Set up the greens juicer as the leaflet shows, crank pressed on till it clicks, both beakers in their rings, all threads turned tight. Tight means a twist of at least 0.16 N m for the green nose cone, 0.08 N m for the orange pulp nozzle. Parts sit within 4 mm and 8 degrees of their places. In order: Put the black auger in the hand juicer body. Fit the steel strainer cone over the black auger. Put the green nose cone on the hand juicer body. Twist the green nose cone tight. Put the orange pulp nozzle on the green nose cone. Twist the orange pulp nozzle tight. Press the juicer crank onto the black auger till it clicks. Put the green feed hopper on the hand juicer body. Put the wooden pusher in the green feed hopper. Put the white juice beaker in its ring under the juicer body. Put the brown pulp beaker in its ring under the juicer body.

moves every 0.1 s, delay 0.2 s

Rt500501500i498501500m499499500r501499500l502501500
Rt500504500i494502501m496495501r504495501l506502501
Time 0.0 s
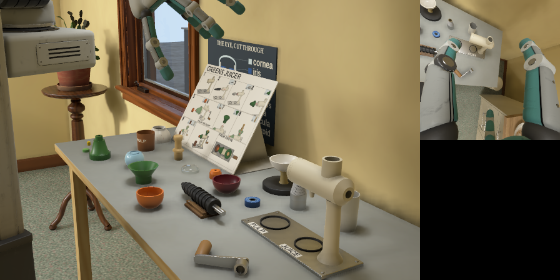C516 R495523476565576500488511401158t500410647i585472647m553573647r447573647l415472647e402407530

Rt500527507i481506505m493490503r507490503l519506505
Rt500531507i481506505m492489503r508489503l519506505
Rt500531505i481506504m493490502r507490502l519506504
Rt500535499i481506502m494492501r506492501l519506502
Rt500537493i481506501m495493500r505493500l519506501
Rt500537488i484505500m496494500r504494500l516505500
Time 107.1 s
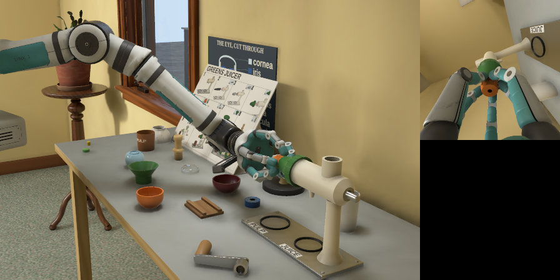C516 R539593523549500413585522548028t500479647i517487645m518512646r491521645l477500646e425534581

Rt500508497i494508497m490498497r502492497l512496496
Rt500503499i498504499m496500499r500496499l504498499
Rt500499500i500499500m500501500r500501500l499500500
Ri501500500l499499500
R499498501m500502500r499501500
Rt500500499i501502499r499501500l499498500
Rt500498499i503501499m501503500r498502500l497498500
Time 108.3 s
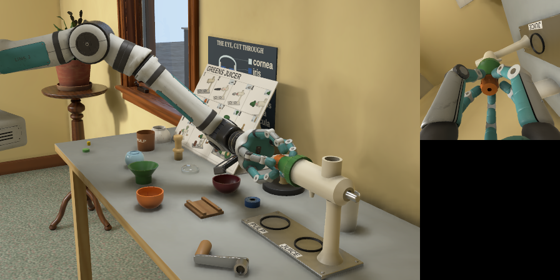C516 R539593523549500413585519548041t500471646i525488646m520519646r486525646l472496646e425534581

hold
Rm499501500
hold
R498499502
R492499512
R485499521501500500500
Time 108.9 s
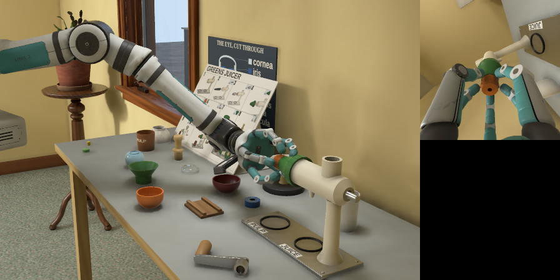C516 R539593523549500413586519548043t500470647i528490647m517524646r483524646l472491647e425534581

R482499521502500503500
R482500515504500505500
R483501511505499507500
R483501509505499507500
R484501507505500507500
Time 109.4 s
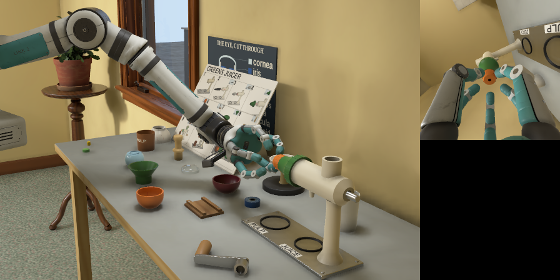C516 R532594532550506413584521550043t500470647i528490647m517524646r483524646l472491647e423526585

R485501507505500506500
R484501508505499507500
R482501509506499508500
R484501508505500507500
R486501507504500506500
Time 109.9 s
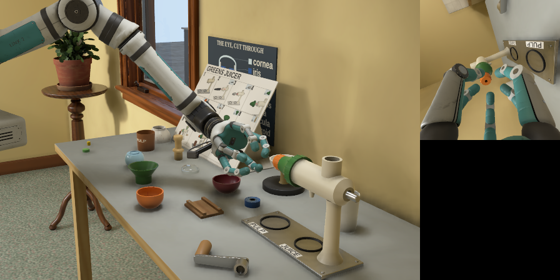C516 R524596536549519415580527553043t500470647i528490647m517524646r483524646l472491647e418515587

R485502507505500507500
R483501508506500508500
R483500508506499507500
R485500507505499506500
R485501507505500506500
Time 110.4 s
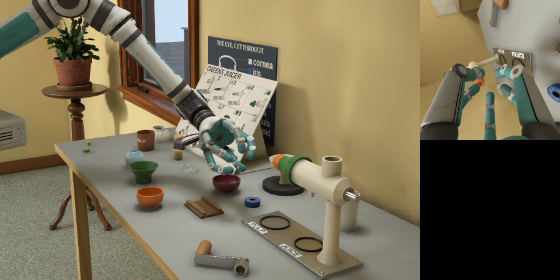C516 R515598541546535418575533557043t500470647i528490647m517524646r483524646l472491647e413507588

R484502508505500507500
R484501508505499508500
R484501507505499508500
R485501507505500507500
R485501507505500506500
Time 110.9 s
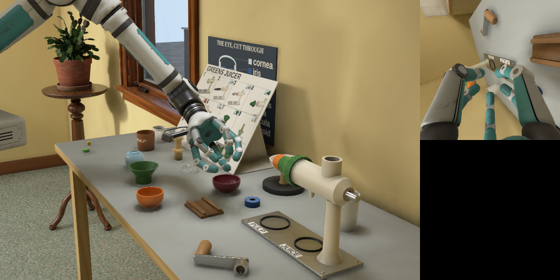C516 R507599545542548423569538561043t500470647i528490647m517524646r483524646l472491647e407500588

R484501508505500507500
R483502508506499508500
R485502508506499507500
R486501506505500506500
R485501507505500507500
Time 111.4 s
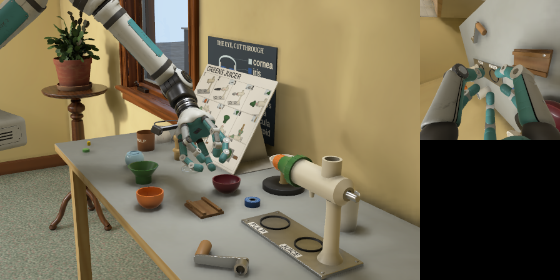C516 R499601549536560428563541566043t500470647i528490647m517524646r483524646l472491647e402494589

R483501508505499508500
R483502507505499507500
R486501506505500506500
R485501506505500507500
R484502508505499507500
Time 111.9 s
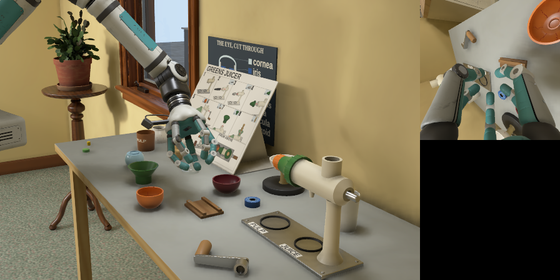C516 R491603553528570435557542570043t500470647i528490647m517524646r483524646l472491647e398490589

R484502508505499507500
R485502507505500507500
R485501506505500507500
R485501506505500507500
R484502507506499507500
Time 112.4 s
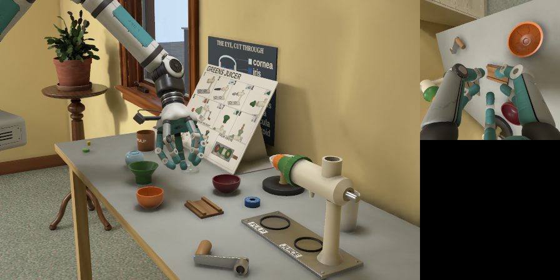C516 R483604557519579441551543574043t500470647i528490647m517524646r483524646l472491647e395488588

R483502508506499507500
R485501507505500507500
R486501507505500507500
R484503508506499508500
R481503509506499509500
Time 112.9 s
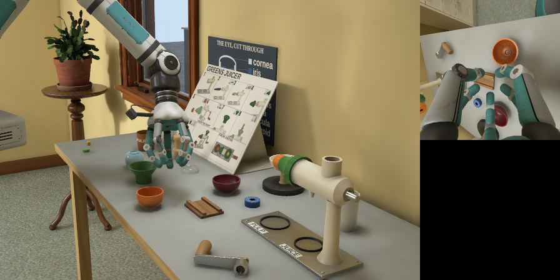C516 R474606562508586449545542579043t500470647i528490647m517524646r483524646l472491647e392486588

R482503508506499508500
R485502507505499506500
R491500504503500504500
R497499501
hold
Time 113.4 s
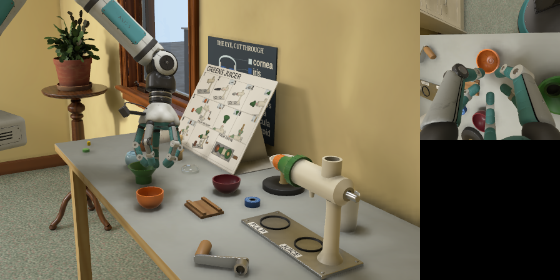C516 R466608566497591458537540584043t500470647i528490647m517524646r483524646l472491647e391484587

hold
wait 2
B500498500
B498494500
B496487500
B494481500
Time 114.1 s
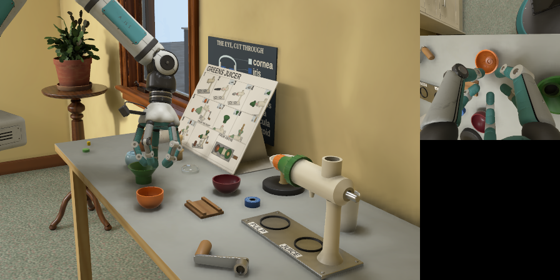C516 R466608566496591458537540584043t500470647i528490647m517524646r483524646l472491647e391485587

B492475500
B490469500
B488464500
B487459500
B485454500
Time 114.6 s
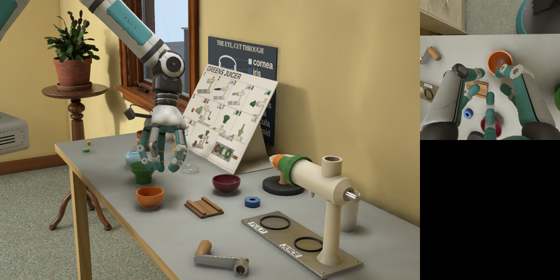C516 R471608558496591458537540584043t500470647i528490647m517524646r483524646l472491647e397485577

B484450500
B483448500
B483446500
B482443500
B482442500
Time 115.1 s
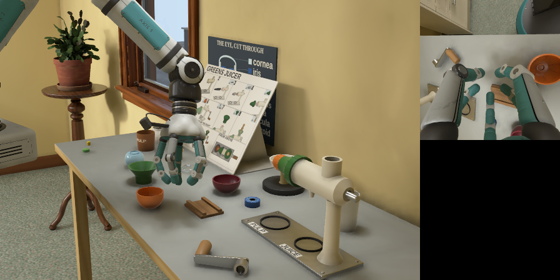C516 R485608533496591458537540584043t500470647i528490647m517524646r483524646l472491647e409485554

B481442500
B481442500
B482443500
B483445500
B483448500
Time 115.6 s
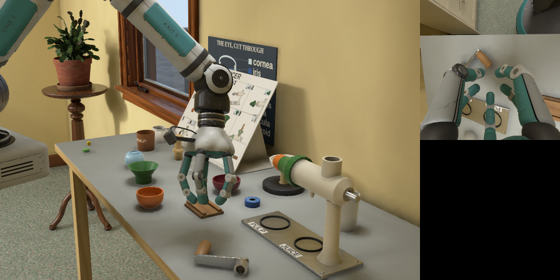C516 R501608504496591458537540584043t500470647i528490647m517524646r483524646l472491647e426485525

B484451500
B485455500
B487459500
B489464500
B490469500
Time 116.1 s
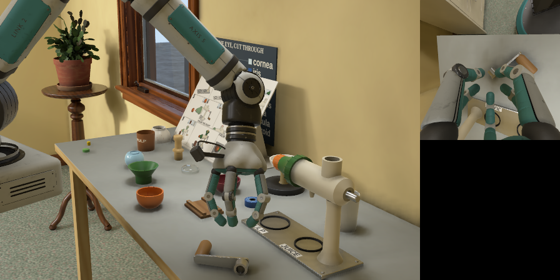C516 R515608478496591458537540584043t500470647i528490647m517524646r483524646l472491647e440485500

B492475500
B494481500
B496488500
B498494500
hold
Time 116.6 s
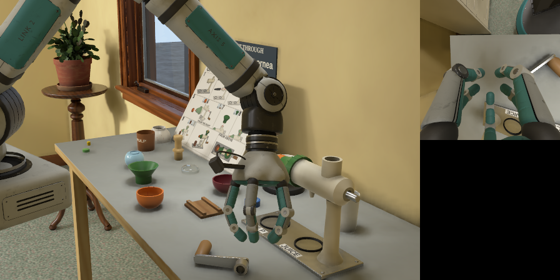C516 R523608464496591458537540584043t500470647i528490647m517524646r483524646l472491647e448484486

hold
hold
hold
R497501503503499500500
R495502506506497500500
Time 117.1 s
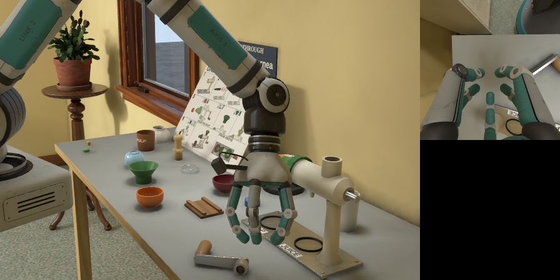C516 R524608463496591458537540584043t500470647i528490647m517524646r483524646l472491647e449485484

R494501507507497500500
R495501506507497499500
R495502506507497500500
R495502506507497500500
R495502506506498500500
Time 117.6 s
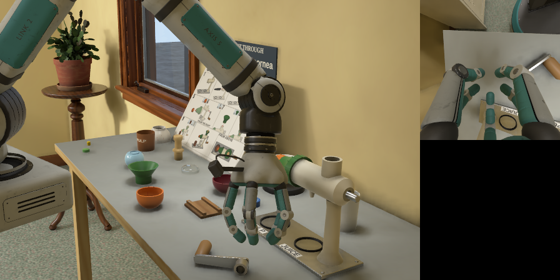C516 R522609466498594467534532589043t500470647i528490647m517524646r483524646l472491647e446483483

R495501506506498500500
R495501506506497500500
R495502506506497500500
R495502506507497500500
R494502506507497500500
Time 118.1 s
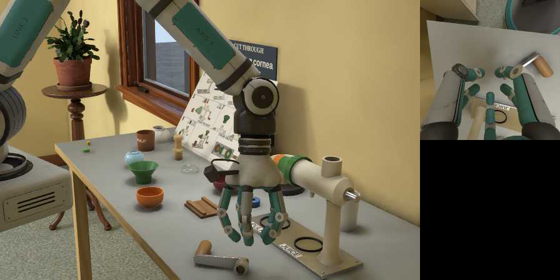C516 R520610470499597478529522593043t500470647i528490647m517524646r483524646l472491647e444482482

R495502506507498500500
R495502506507498500500
R495502506506497500500
R495502506506497499500
R495502506506498499500
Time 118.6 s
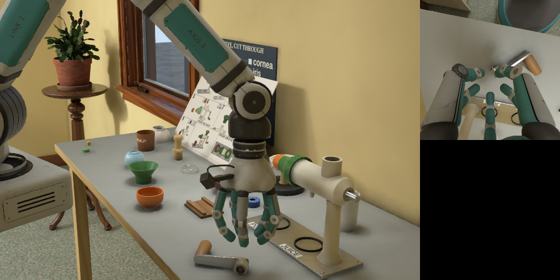C516 R518612473499599489525511596043t500470647i528490647m517524646r483524646l472491647e443481481

R495501505506498500500
R497501504504498500500
hold
hold
hold
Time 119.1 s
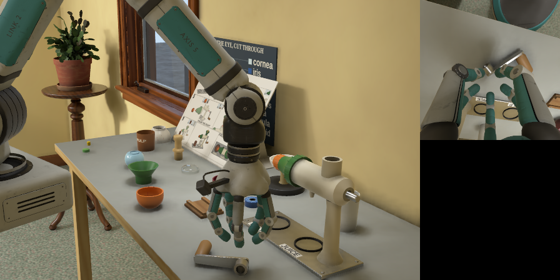C516 R516613477500600500520500598043t500470647i528490647m517524646r483524646l472491647e442480479

Rt500511502i501500500m498498500r501497500l499499500
Rt500518496
Rt500526487
Rt500530478
Rt500525480
Rt500520483
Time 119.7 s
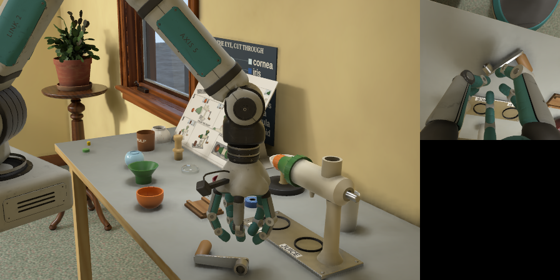C516 R516613477500600500519500598025t500492639i528490647m516522646r484522646l471490647e442480479

Rt500516484
Rt500515480
Rt500511481
hold
hold
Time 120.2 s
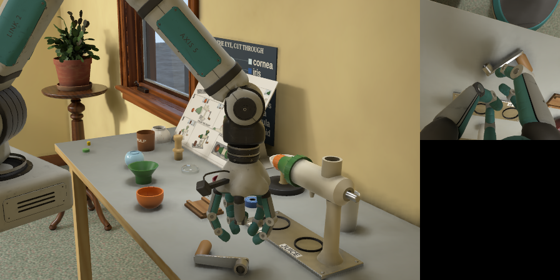C516 R516613477500600500519500598036t500524610i529490647m515522646r484522646l471490647e442480479

R499509500
R499519500500500501500
R499525500
R500525500
R499522500
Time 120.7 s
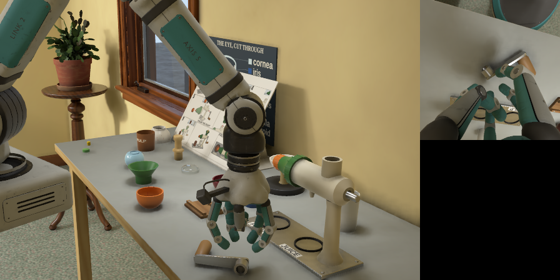C516 R516619477499600500519500598038t500528600i529490647m515522646r484522646l471490647e445482479

R499518500
R498510500
hold
hold
hold
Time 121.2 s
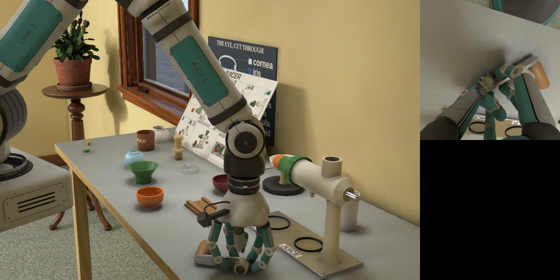C516 R516628477499600500519500598038t500528600i529490647m515522646r484522646l471490647e452487479

Ri492503501m496493501r505494501l508503501
hold
Rm495493501r505493501
Ri492503500m496495499r504495499l508502500
Ri492503500l508502500
Ri492503500l508502500
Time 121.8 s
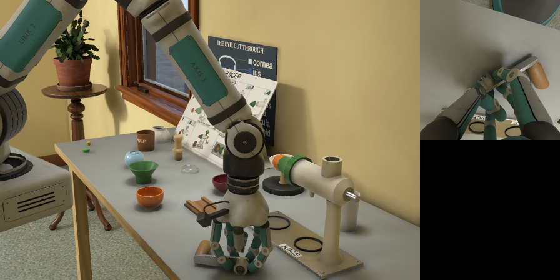C516 R515628477499600500519500598029t500528600i521493648m511515648r489516648l478493648e451487479

Ri492503499m499498499l508502499
Ri491503499m498497499r501497499l508502500
Ri489503496m498496498r501496498
Ri489503496m497494498r501495498l510503498
Rm498494497r501495498l511503496
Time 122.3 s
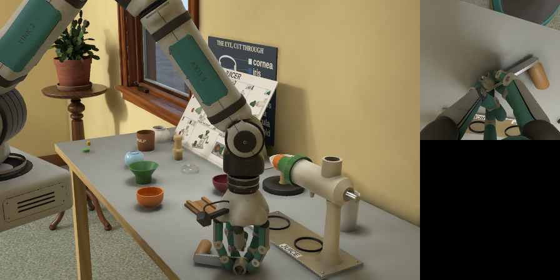C516 R515628477499600500519500598026t500528600i518495651m510514647r490514647l480494651e451486479

Rm498494497r502495498
R500498499
R500488499
R499478500
R499474500
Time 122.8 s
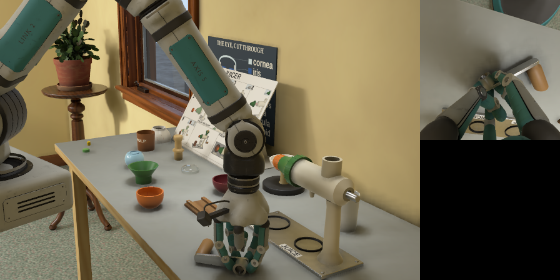C516 R516627477499600500519500598023t500528600i518494651m509513647r490512646l481493652e451486479

R499477500
R499486500
hold
hold
hold
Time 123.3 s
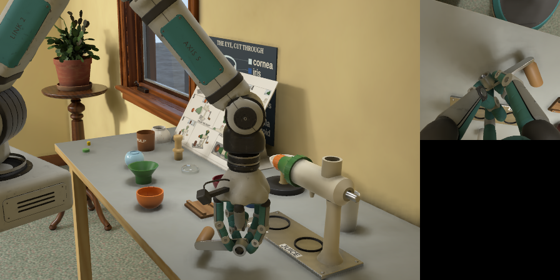C516 R515617477500600500519500598022t500528600i518494652m509512646r491511646l481493652e445482479

hold
hold
hold
hold
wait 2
R500498498502504500500
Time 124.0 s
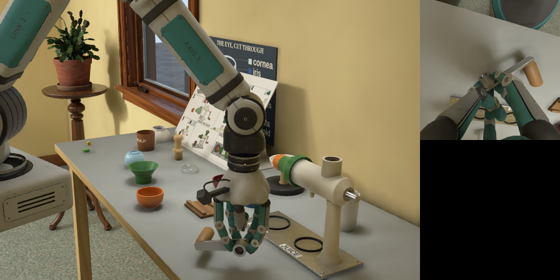C516 R516618477500600500519500598022t500528600i518494652m509512646r491511646l481493652e445482479

R502495495505509501500
R503493492507512501500
R504492491508515501500
R504491490508516502500
R504491490508517502500
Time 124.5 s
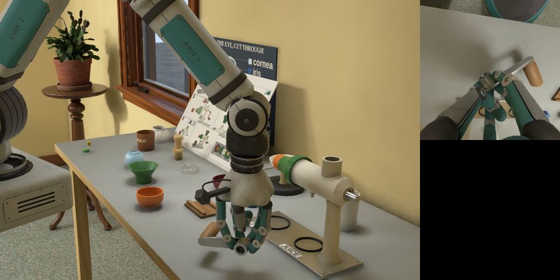C516 R517616475499600506530495595022t500528600i518494652m509512646r491511646l481493652e445482477

R504491490508517501500
R504491490509516501500
R504490489509516502500
R505491489509517502500
R506491489508517501500
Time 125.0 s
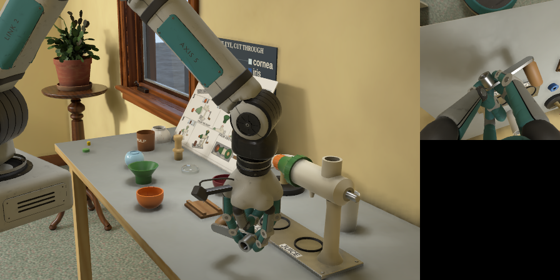C516 R519612471500598521558482580022t500528600i518494652m509512646r491511646l481493652e445482472

R506491489508517501500
R506490488508516501500
R506490488509516501500
R507491489509517501500
R507491489509517502500
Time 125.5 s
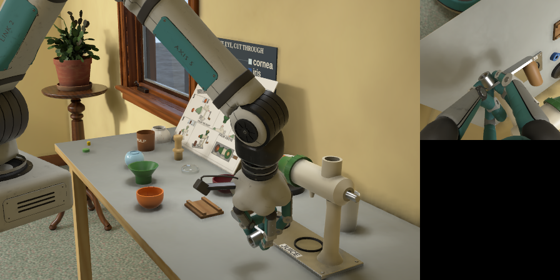C516 R524607464507593536582474551022t500528600i518493652m509512646r491511646l481493652e445483466

R508491490508516502500
R509491489508516501500
R510491490508517501500
R511491490509517501500
R512491492509516501500
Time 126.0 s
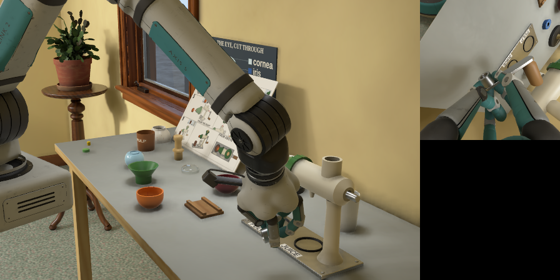C516 R529602459517587547594471519022t500528600i518493652m509512646r491511646l481493652e445484461

R513492492508516501500
R515492493508517501500
R516492494508517501500
R517492494508517501500
R518493496509517501500
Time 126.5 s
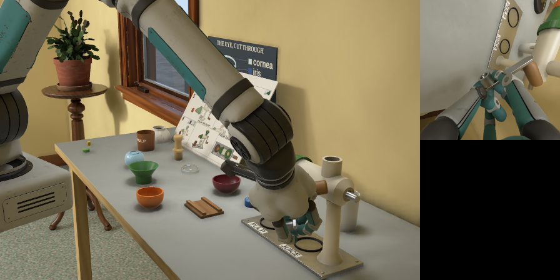C516 R537598455531580552595474484022t500528600i518494652m509512646r491511646l481493652e445486458

R520494498509516501500
R520494499508515501500
R517494500506513500500
R514495501505511500500
R513497502505509500500
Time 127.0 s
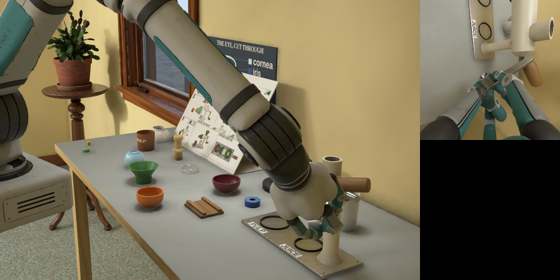C516 R549595453544573553586481453022t500528600i518494652m509512646r491511646l481493652e448488456

R516497502505510500500
R521497504506513501500
R526495506507515501500
R530496508508516501500
R530497509508516501500
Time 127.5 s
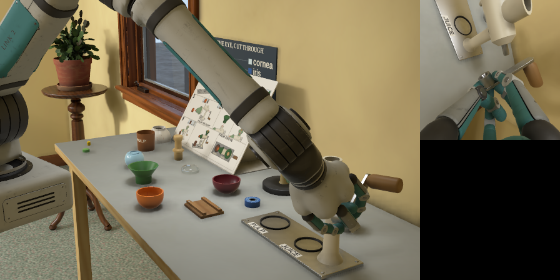C516 R559593454554569549575489434022t500528600i518494652m509512646r491511646l481493652e450490457

R524497512506513500500
R515497515504510500500
R503498518503506500500
R494498518
R493498511
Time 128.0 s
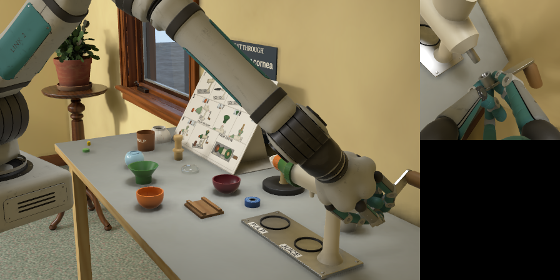C516 R572592461563565543557499418022t500528600i519494652m508512646r491511646l482493652e454492461

hold
R498499500
hold
R498498501499500499500
R498498502498498498500
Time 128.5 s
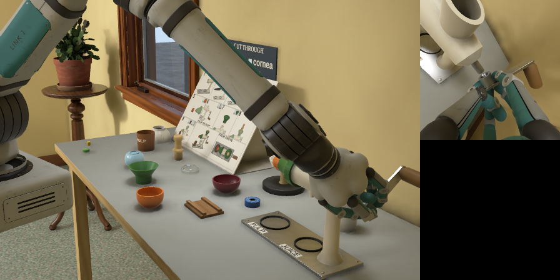C516 R570592465564564543556499417022t500528600i519494652m508512646r491511646l482493652e453490463

R498498503497497498500
R497499504498498499500
R496498506499499499500
R495498508
R494498507
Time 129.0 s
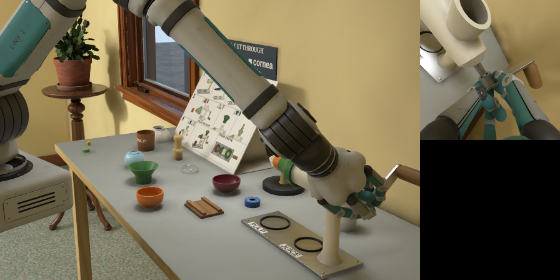C516 R570592466564564543559495419022t500528600i519494652m508512646r491511646l482493652e453490463

R496499504
hold
hold
hold
R496499505
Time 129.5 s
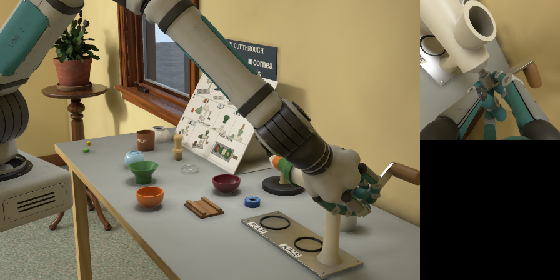C516 R568592468564564542559495419022t500528600i519494652m508512646r491511646l482493652e452489465

R493499510
R492499513
R493499513
R493499512
R492499514500499500500m502499500r500501500
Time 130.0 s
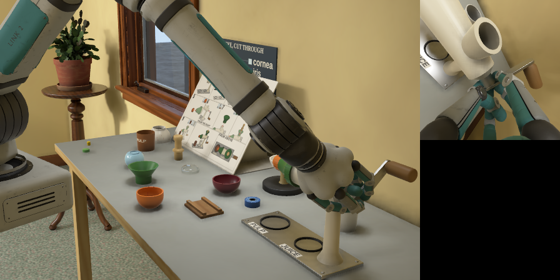C516 R566592472564564542559495419023t500528600i519495652m508513646r491511646l482493652e450487466

R490499517i489499496m503496500r499500500l510500497
R490500518i489499496m505490498r499496498l510500496
R492501516m503482495r499488496
Rm501478493r500480493
Rm501477492
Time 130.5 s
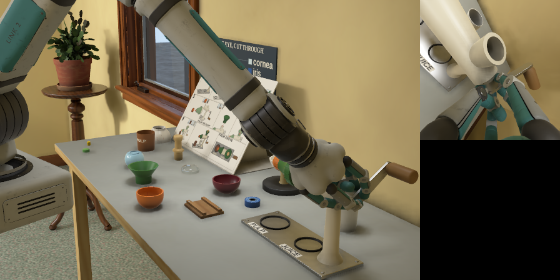C516 R564591474565564541557494418038t500528600i518500651m508526650r490524649l482498651e448485468

hold
R496502512
R499502507
R502502501
R504502496
R506502492
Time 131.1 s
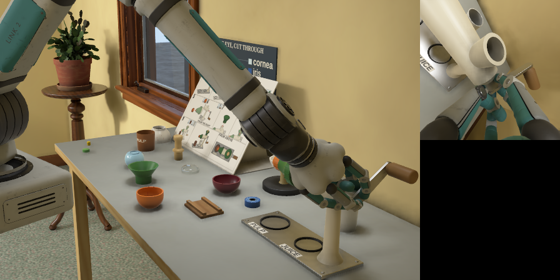C516 R564591474565564541557494418036t500528600i518500651m508524649r489522649l481497651e448485468

R507501489
R507500488i488504494r500490496l511506495
R504500491i487505494m501492497r499495499
Ri487506494m500495498r499498500l511507495
R501499497i487507494m500497499r499500500
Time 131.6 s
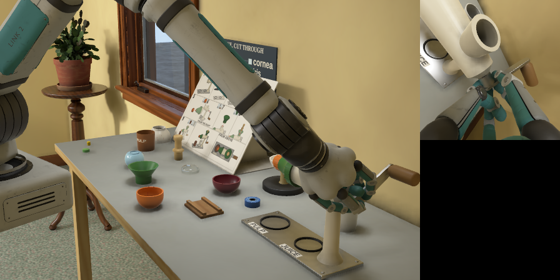C516 R567592471563564543559495420021t500528600i518493652m509511646r490509645l482491652e451488466

Ri487506494m500498499r499501500l511508495
R501499497499501500500
R501499498497501503500
R501498499496500507500
R501498500494500511500
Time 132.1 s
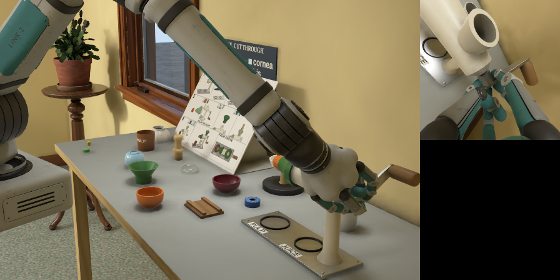C516 R567592470563564543560495420020t500528600i519490652m510508645r489507644l482488652e451488465

R502498500492501514500
R502497500491501515500
R502497500490500516500
R503498499490500516500
R503498499491501516500
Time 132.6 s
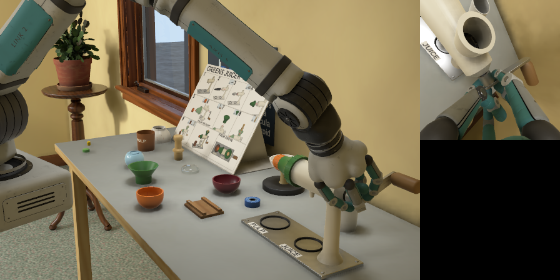C516 R568592470548581535560498420021t500528600i519492652m510509645r488508645l483490652e453489468

R502498499491501515500
R502498499490500515500
R503499499491500515500
R503499499492501514500
R502499499493501511500
